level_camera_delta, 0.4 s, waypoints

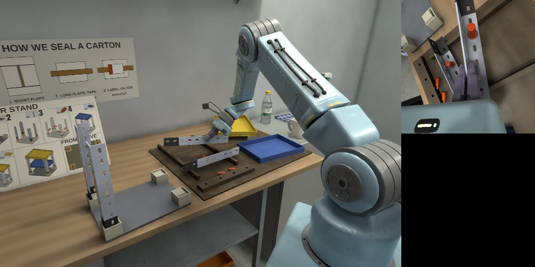R 23 382 885, -70 67 -24, -21 13 97, 2. Base. Camera 480, 0 38 93, 100 1 0

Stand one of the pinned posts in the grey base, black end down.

R483484482476547504498 B500500500
